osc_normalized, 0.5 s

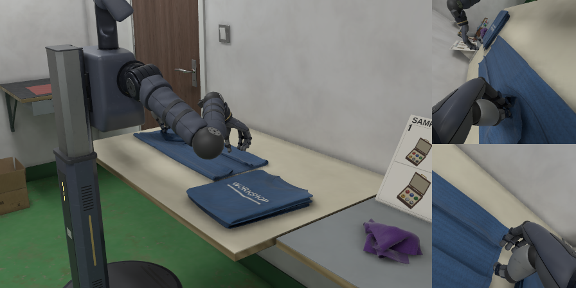R 405 -268 892, -1 -1 -100, 100 0 -1, 33, tips 15 23 124, 21 70 125, 4 71 125, -13 71 122, -28 73 109. L 373 218 856, 23 -12 -97, 5 99 -11, 0, tips 13 -42 125, 21 -54 127, 5 -47 124, -12 -47 122, -28 -49 109. Base. Camera -634 -1620 1489, 55 77 -32, 81 -58 -2

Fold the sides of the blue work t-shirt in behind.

[0.000, 0.000, 0.000, 0.000, 0.000, 0.000, 0.32, 0.000, 0.000, 0.000, 0.000, 0.000, 0.000, 0.000, 0.000, 0.000, 0.000, 0.000, 0.000, 0.000, 0.000, 0.000, -0.063, 0.003, 0.007, 0.070, -0.112, 0.091, 1.00, 0.000, 0.000, 0.000, 0.000, 0.000, 0.000, 0.000, 0.000, 0.000, 0.000, 0.000, 0.000, 0.000, 0.000, 0.000, 0.000, 0.000, 0.000]
